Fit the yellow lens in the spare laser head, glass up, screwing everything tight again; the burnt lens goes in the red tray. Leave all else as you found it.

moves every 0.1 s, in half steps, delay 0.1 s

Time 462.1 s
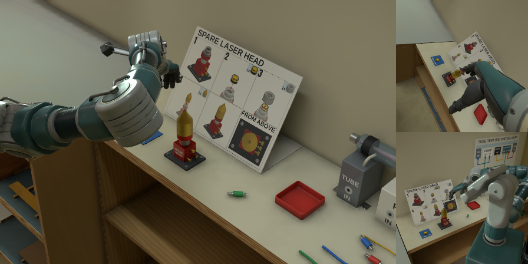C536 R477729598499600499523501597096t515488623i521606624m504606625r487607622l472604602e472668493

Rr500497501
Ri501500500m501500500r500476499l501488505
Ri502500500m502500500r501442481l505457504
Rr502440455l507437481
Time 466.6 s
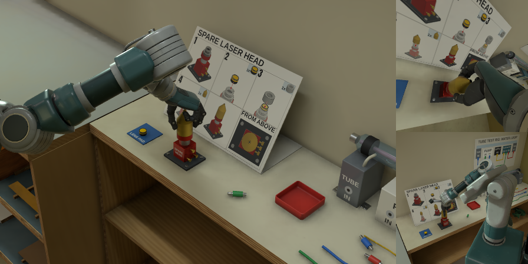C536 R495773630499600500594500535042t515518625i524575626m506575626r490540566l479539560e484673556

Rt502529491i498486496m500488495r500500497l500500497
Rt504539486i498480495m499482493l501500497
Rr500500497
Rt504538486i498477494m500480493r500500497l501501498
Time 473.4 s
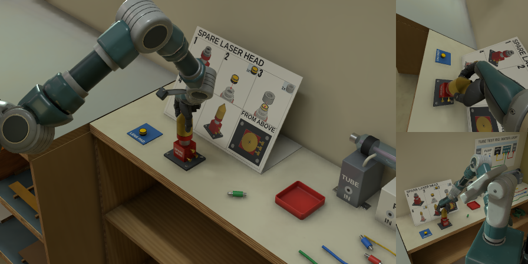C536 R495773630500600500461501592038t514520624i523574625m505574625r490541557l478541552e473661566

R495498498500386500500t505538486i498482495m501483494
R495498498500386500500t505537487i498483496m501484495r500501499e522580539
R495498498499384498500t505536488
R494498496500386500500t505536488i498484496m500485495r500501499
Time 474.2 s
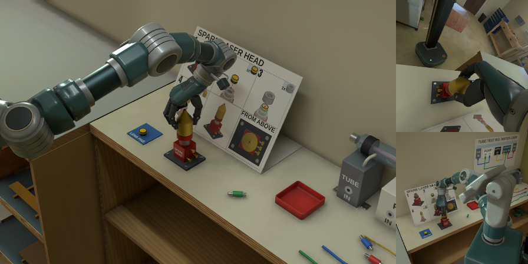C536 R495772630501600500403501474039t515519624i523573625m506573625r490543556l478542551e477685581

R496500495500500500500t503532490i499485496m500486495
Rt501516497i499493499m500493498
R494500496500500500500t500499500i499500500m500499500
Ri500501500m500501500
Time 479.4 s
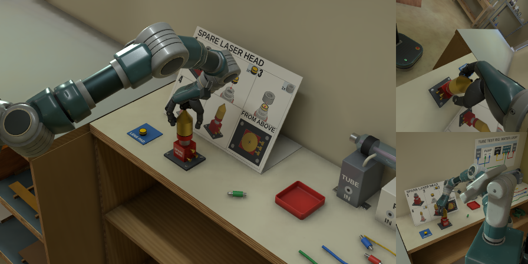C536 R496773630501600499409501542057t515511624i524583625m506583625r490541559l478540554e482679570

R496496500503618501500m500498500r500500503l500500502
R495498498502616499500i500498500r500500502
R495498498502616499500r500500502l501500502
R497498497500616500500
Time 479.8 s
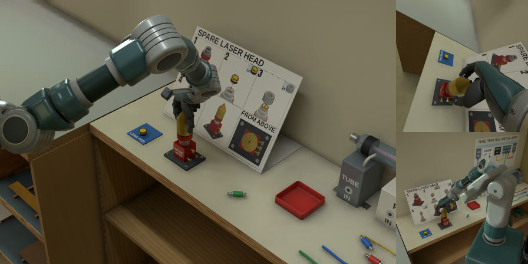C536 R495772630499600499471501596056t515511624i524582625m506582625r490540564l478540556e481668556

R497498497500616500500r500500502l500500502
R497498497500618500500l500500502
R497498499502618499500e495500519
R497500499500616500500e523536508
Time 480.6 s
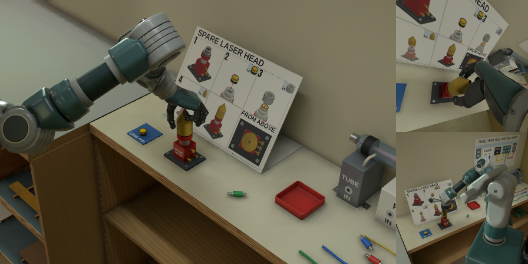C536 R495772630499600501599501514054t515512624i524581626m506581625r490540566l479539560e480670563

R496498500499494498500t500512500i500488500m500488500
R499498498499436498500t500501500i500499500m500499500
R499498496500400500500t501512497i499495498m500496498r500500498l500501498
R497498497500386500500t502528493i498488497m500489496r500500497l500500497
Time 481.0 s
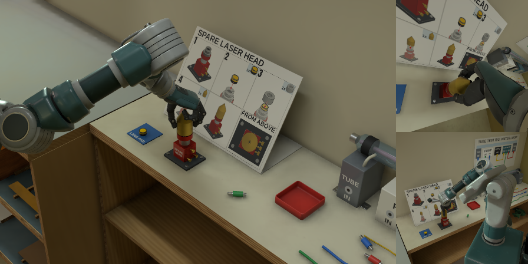C536 R495772630499600500593501536043t515517625i524575626m506575626r490540566l479539560e482671559

R496498500501392497500t503538487i498480495m500483494e519512423
R496498500501412497500t503535488r500500497l501500497
R496498500500430500500t503538486i498476494m499480493r500500497
R494500500500440500500l501501498
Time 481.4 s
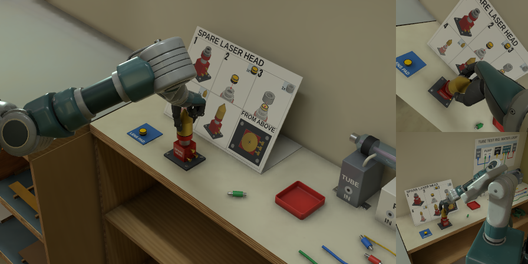C536 R495773630500600499549501587038t515521624i524576625m506574625r490540562l479539556e486673544

R496500500502448499500r500500497l500500498
R497498499502458499500l500500498
R496496501502464499500
R494498502500466500500t505538486m500481494r500501497l500501498e461488565
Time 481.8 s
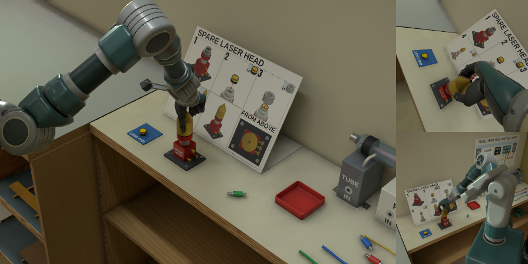C536 R495772630500600499516501599038t514521624i524574625m505573625r490540559l479539554e475659558

R496498500501468502500
R497498497500468500500t506537487i497481495m500484495
R495498498500468500500t506535488r500501499l500501499
R494498500502454499500t505533489i498482495m500485495e512522513
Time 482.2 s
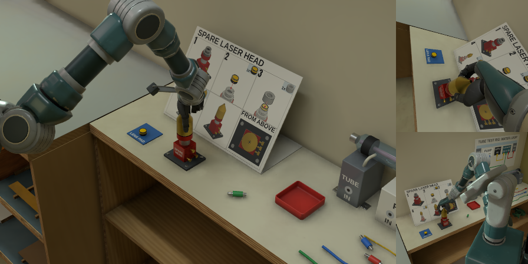C536 R495772630500600499492501600038t514520624i524574625m505573625r490541557l479540552e469657568

R494498500502424499500r499501499l500501499e534542499
R496498500500400500500r499501499e552562490
R496498500500388500500i498483496m500486496e559580491
R497498499500386500500r500501500e555592497
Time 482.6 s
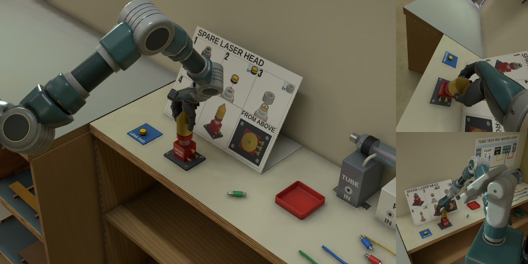C536 R495772630500600499439501579038t514519624i524573625m506572625r490542556l478542551e474664569

R499498496500386500500e534590525
R500498496499386498500
R497498497499386498500e490570573
R497498497500402500500t503532490m501486495
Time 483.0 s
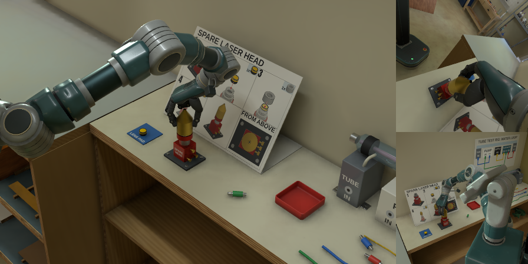C536 R495772631501600500400501508038t516520624i524574625m505573625r490543556l478542551e480680574

R499498496501446502500
R499498496500482500500
hold
hold
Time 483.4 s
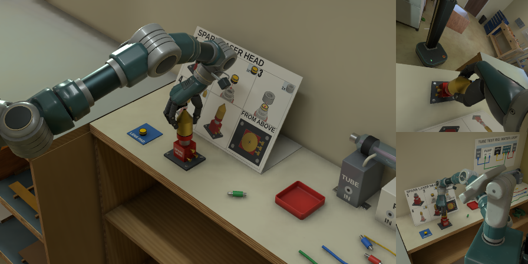C536 R495772631500600500404500473039t515520624i524574625m506573625r490543556l478542551e477686581

Rt502520496i499489498m500491497
Rt500503500i500498500m500498500
R499498496499500498500t500499500i500501500m500501500
R499500496499506498500t501499500i500502500m500501500
R501500497500546500500t501499500i500502500m500502500
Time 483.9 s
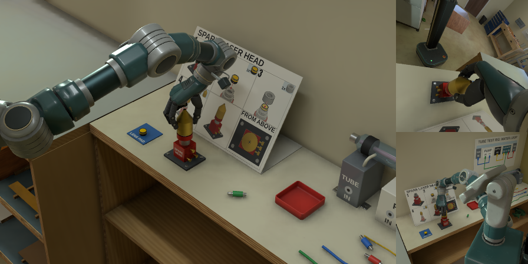C536 R495772631500600500404500473042t514518624i524575626m506574626r490543556l478542551e477686582

R501498497500590500500t501498500i500502500m500502500
R499496496502614499500t500492500i500507500m500506500r500499502l500499502
R497496497502618499500t500493500i499508499m500507499r500497504l500499503
R496496500503618501500t500496500m500506499r500498506l501497504
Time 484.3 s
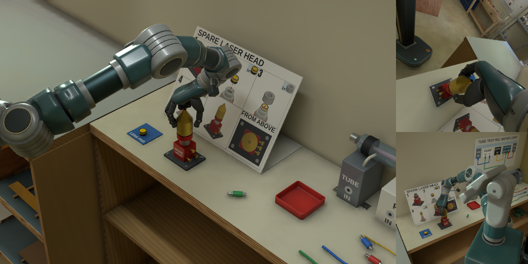C536 R496772630501600499403501524049t515515624i525579626m506579626r490542557l478541551e482680571

R494496502503618501500i499500500m500501500r500499504l501499505
R494496500503618501500i500497500m500498500
R493498499501618502500r500500502l500500503
R495498498501618502500r500500502
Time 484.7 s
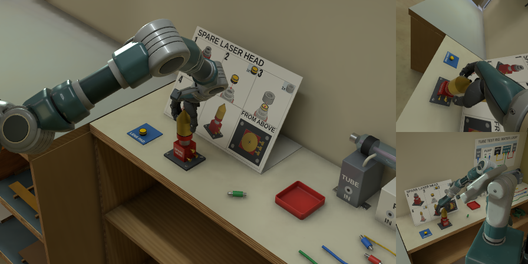C536 R495772630500600499452501588057t515511624i523583625m506583625r490540562l479539557e482669556

R497498497500618500500r500500502l500500502
R497498497500618500500r500500502
R497498497502618499500r500500502e475480534
R497498499502618499500e499508524
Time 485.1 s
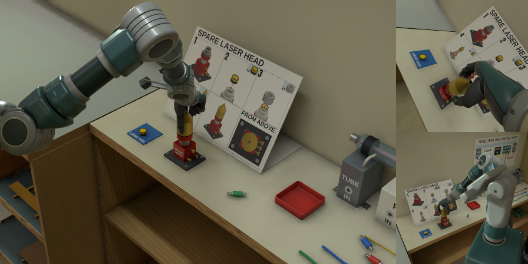C536 R495772630499600499534501594056t515511624i524582625m506582625r490540564l478539559e476660557

R496500495500618500500e523540514
R495502493499618503500e535564518
R495500493499610503500t500503500i500497500m500497500e526562533
R496498495498570501500t500508500i500492500m500492500e514540529
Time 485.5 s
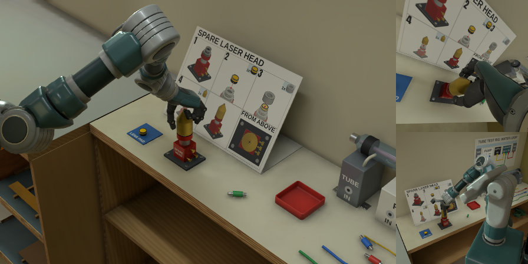C536 R495772630499600501593500538055t515511624i524582625m506582625r490540566l478540559e478666560

R494498496497520499500t500512500i500488500m500488500
R496498495499460498500t500511500i500489500m500489500
R499498496500412500500t501508499i499497500m500496499
R499498496500388500500t502524494i498491498m499490496r500500497l501500498
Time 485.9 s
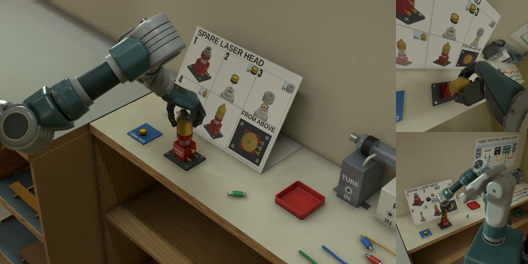C536 R495772630500600500598500520041t515518625i524574626m506575626r490540566l478540559e481670561

R497498497499388498500t503538486i498483495m499483492e522512416
R497498497499404498500t501538486i498481495r500500497l501500497
R497498499500424500500t501539485i498477494m500478492r500500497e490476487
R497500499500434500500l500500498
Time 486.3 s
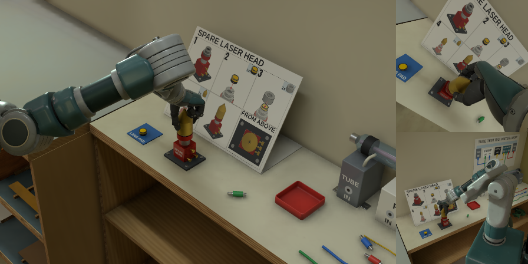C536 R495772630499600499553501585038t517521624i524575625m505575625r490540563l479540557e485670545

R497500499502438499500r500500497l500500498
R498498501502446499500r500500497l500500498e413428623
R498498501501450497500t502537486i498478494m500479493l500501498
R498498501500452500500i498480495m500481494r500501497l500501498
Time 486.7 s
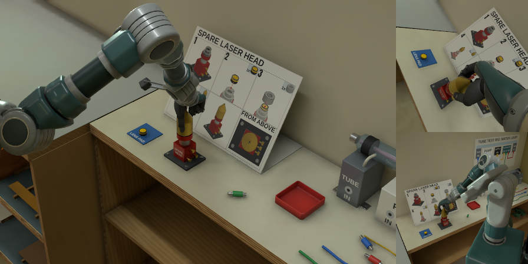C536 R495772630500600500518500598038t516520624i524573625m506574625r490540560l479540554e475659558

R499498498501452502500t502537487i498482495m500482494l500501498e496510532
R498498501500438500500t502535488i497483496m499483494l500501498e519526510
R496498501502412499500t502534489i497484496r500501499e540548497
R498498501500392500500t503533490m499484495l500501499e551570493
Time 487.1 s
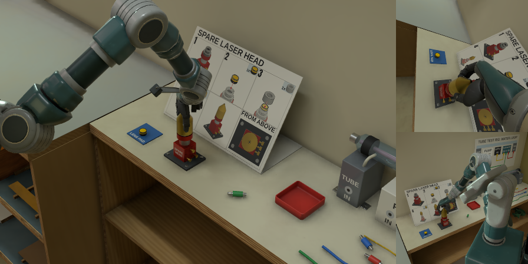C536 R495772630500600500479500598038t514519624i525573625m507574625r490541557l478541552e472660567

R500498500499386498500t503533490i498485496r499502499e552584501
R500498500499386498500t503532490m500485495e535584523
R500498500499386498500t502532490e517580547
R500498500500386500500
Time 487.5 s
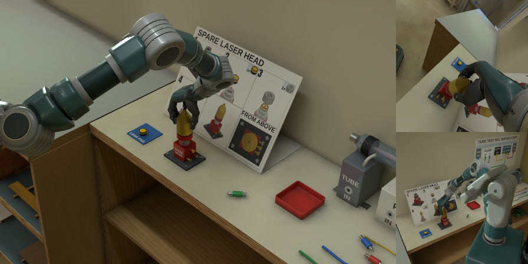C536 R495772630500600499415501553039t515519624i525573625m506573625r490542556l478542551e480674568

R499498498500386500500t502534489i497483496m500484494
R497498499500408500500t500517497i498491499m500491498e483552554
R497498499500452500500t500499500i500499500m500499500
R499498498502486499500t500499500i500501500m500501500
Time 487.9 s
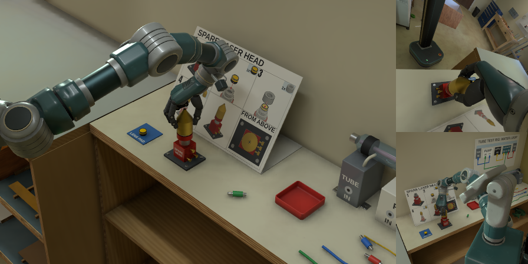C536 R495772630500600499402500479039t516519624i524573625m506574625r490543556l478542551e478685580

Rt500499500i501501500m500501500
R499500498499524498500t500499500i500502500m500501500
R499500498500568500500t500498500i500502500m500502500
R499498498502602499500t500492499i499508499m500508499r500500503l501498502
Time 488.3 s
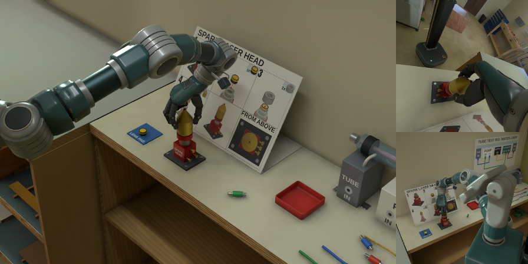C536 R495772630501600499402500479044t515517624i525576626m506576626r490543556l478542551e478686580

R497496499503616501500t500494500i499509499m500509499r500499504l500499503
R496496500503618501500i499507500m500506500r500498507l501498506
R496496500501616502500i499500500m500499500l500500504
R494496500501616502500t500501500i500497500r500501503l500500502
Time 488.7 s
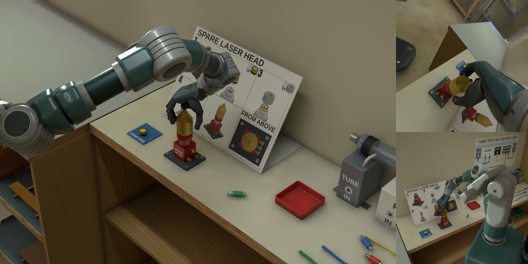C536 R496772630500600499416501554059t515511624i524585625m506585625r490541560l478540554e484677563

R493498499502616499500r500500502l500500502
R495498498502616499500r500500502
R495496498500616500500r500499503
R497498497500618500500l501500501
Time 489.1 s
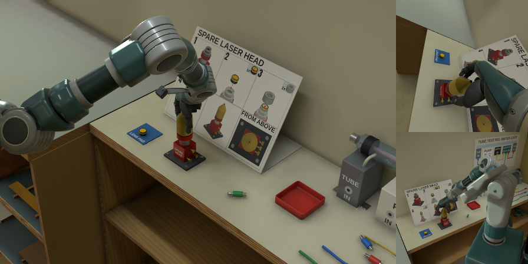C536 R495772630499600499483500598055t515512624i524582625m506582625r490541564l478540558e481665553

R497498499500616500500e462466541
R497498499502616499500e477488539
R496498500500616500500l500499501e504518526
R494500496498616501500e527548519
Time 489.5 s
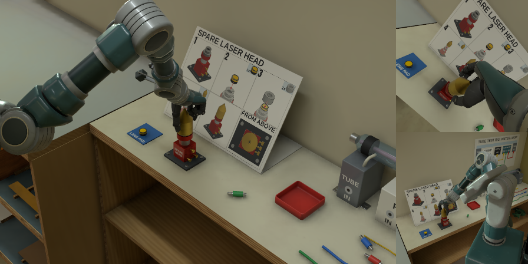C536 R495772631499600501562500579055t515512624i524582625m506582625r490541566l479540559e474658559

R496502495498616501500e538570524
R496500495498590501500t500506500i500494500m500495500e531564524
R495498498498546501500t500511500i500489500m500489500
R496496500500488500500t500512500i500488500m500488500
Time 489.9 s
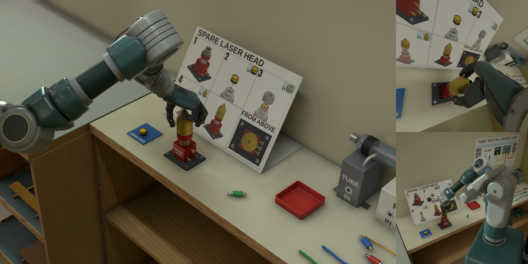C536 R495772630499600501599501513053t515513624i524581625m506581625r490541566l478539560e480669563

R497498499499432498500t500503500i500499500m500499500
R499498496499396498500t501517497i499494499m500495498r500500498l501500498
R497498497500384500500t502532490i498486497m500488495r500500497
R497498499502396499500t502538486i498481495m500483493l501501497e518512426
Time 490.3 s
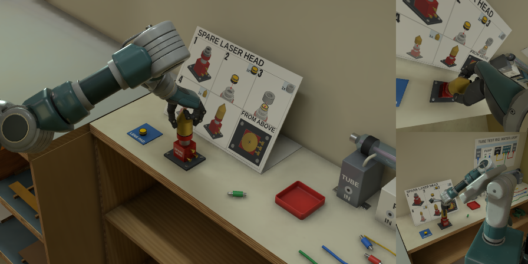C536 R495772630499600499588501547041t516519625i524575625m506575625r490540566l479539559e484671553

R498498501502416499500i498480495r500500497
R496498501499432498500t502538486i497476494m500479493r500500497l501500497
R496500500500438500500l500500498
R497500499502446499500t503538485i497477494r500500497l500500498e417416615
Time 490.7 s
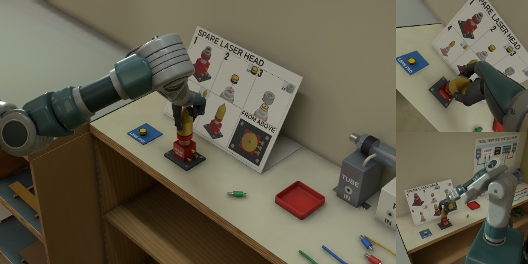C536 R495772630499600499543501590038t516522624i524575625m506574625r490540562l479540556e485670545

R498498501503454497500m500480493l500500498e411432628
R496498501501460497500t503537486i497479494r500501497l500501498e442472592
R498498501500460500500i497480495m500482494r500501497l500501498
R497498499501460502500t504537487i498481495m500483494l500501498e496512527
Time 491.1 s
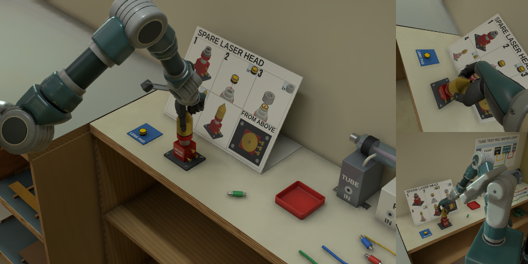C536 R495772630501600500509500600038t515520624i524573625m506573625r490540559l479540553e470657565

R497498499500460500500t504536487r500501498e510518509
R496498501500438500500t503536488i498482496l500501499e529534497
R496498501500408500500t503535488m500484494r500501499e546556492
R496498501500388500500m500484495r500501499e558576490
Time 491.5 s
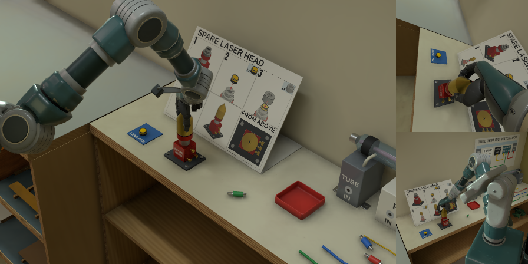C536 R495772630500600500466500594038t515520624i525573625m506573625r490542557l478541551e474663567

R498498501500384500500t503534489i497483496m500485495e555588497
R499498498499386498500
R499498498499386498500t503533490i498484496m500486495
R497498499499386498500t503532490i498483496e496574566
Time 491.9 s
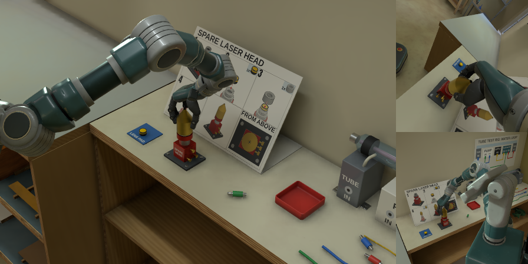C536 R495772630500600499412500548038t516520624i524574626m506573625r490543556l478542551e480675569

R497498499500388500500t502532490
R499496496500422500500
R497492499500466500500
R497490499t503533490i498482496m500485495
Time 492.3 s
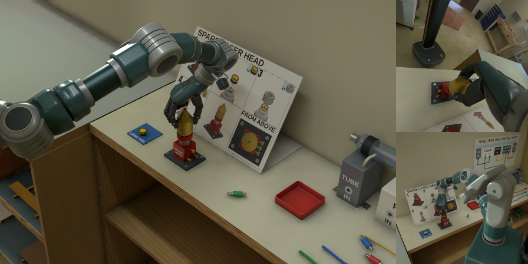C536 R495772630500600499403500477038t515520624i524574626m506573625r490543556l478542551e477685581

hold
hold
hold
hold
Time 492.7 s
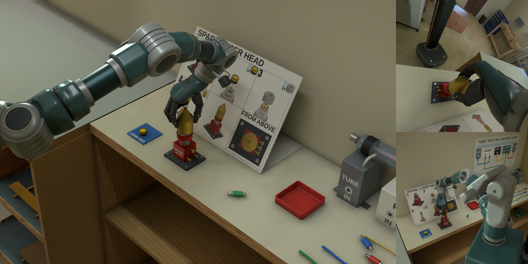C536 R495771630500600500403500474038t515520624i525574626m506573625r490543556l478542551e477685581

hold
R497498497t503532490i497483496
hold
R496498495
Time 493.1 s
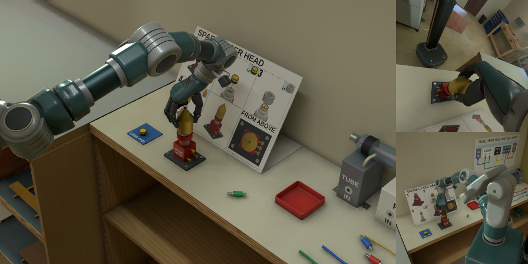C536 R495771630500600500403500474038t515520624i525574626m506573625r490543556l478542551e477685581

hold
R497498497
hold
R496486500
R497456497
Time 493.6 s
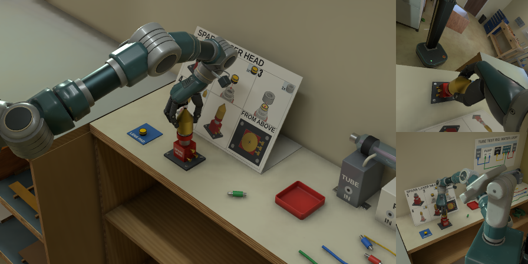C536 R495771630500600500403500474038t515520624i524574626m506573625r490543556l478542551e477685581

R499436492500506500500e509478473
R507442480500524500500e523480450
R517464467500546500500
R527486455500566500500
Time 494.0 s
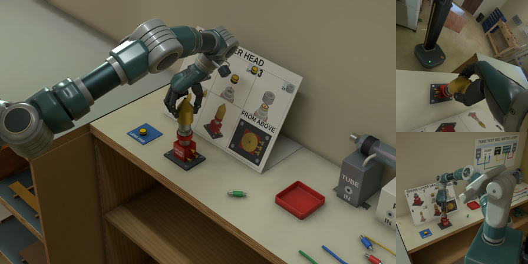C536 R496761629500600499402500481038t515520624i524574626m506573625r490543556l478542551e479680575

R533500448500580500500
R534506445500584500500
R532510444502584499500
R532514444502584499500
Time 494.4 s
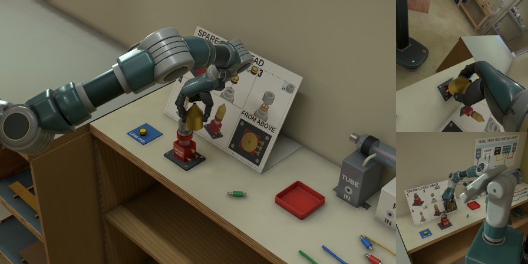C536 R503760619500600499406501534038t515520624i524574626m506573625r490543556l478542551e485675555

R532526446501582502500
R532548451500578500500
R526574457500568500500
R519594467500550500500
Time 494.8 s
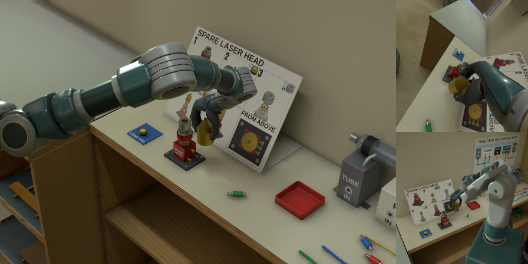C536 R510766608500600499441500581038t515520624i524574626m506573625r490543556l478542551e487673536

R511604478499532498500
R506602489499516498500
R500584496501506497500
R499554496
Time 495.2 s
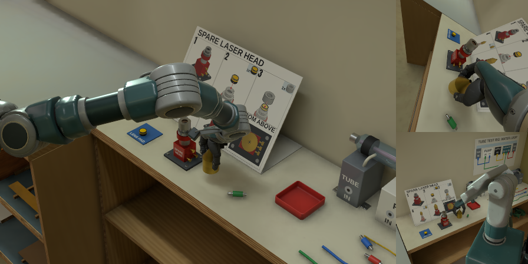C536 R514787604499600499465501594038t515520624i524574626m506573625r490543556l478542551e491683533

R497526497
R497514497
R497512499t502520496i498489498m500491498
Rt500503500i500498500m500498500
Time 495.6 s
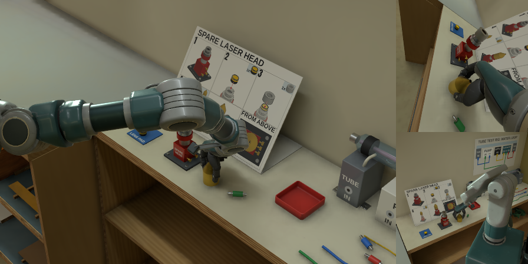C536 R514796603500600499465501594038t515520624i524574626m506573625r490543556l478542551e493690533

Rt500499500i500501500m500501500
Rt500499500i500502500m500502500
R497502497500498500500t500499500i500502500m500503500
R497500497t500499500i500503500m500503500
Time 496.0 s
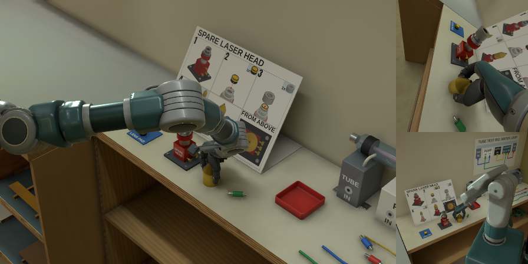C536 R514797603500600499465501594043t516517625i525576626m506575625r490543556l478542551e493691533

R497498497500498500500t500493500i500507500m500507500r500499502l500499502
Ri499507500r500499504l500499503
Rt499495500i499503500m500504500r500497505l501498506
Rr500499506
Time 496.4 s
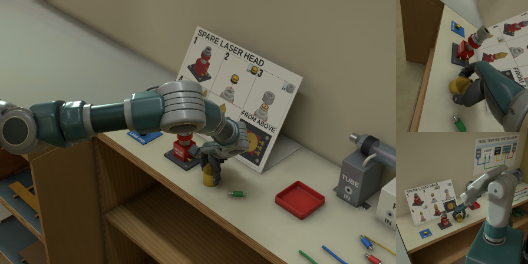C536 R514797603500600499464501593054t516512625i524582626m506581625r490542558l478541552e493692533

Rt500501500l500500503
R497490499r500501503l500500502
R497470499r500500502l500500502
R495444498r500500502l501499502
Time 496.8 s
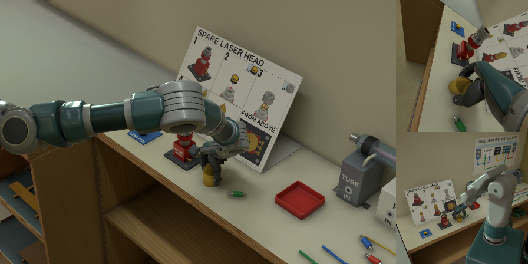C536 R514797603500600499464501593055t515512625i524582626m506582625r490541564l478540557e493691533

R495418498
R491406504500510500500
R483408517500532500500t500506499i500497499m500496499
R474424532500556500500t500500499i500499500m500499500
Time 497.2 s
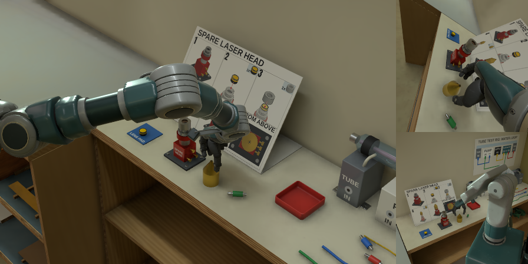C536 R514782604500600500467500594055t515512625i524582626m506582625r490540565l479539559e490679532

R465444542500574500500t500505500i500497500m500497500
R461462548501584502500t500499500i500499500m501500500
R460470551501588502500
R463474547500582500500
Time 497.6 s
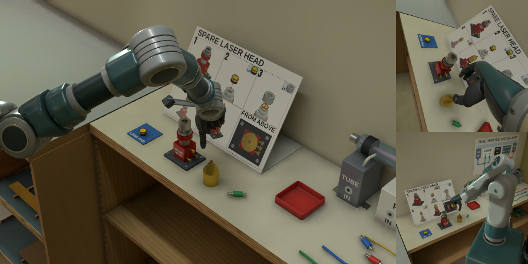C536 R507770612500600500515500599048t515516624i524579625m506579625r490540566l479539559e481661538

R468478539500568500500
R474482532500558500500e445468578
R476484531502556499500e462484556
R473484535502562499500e482500542
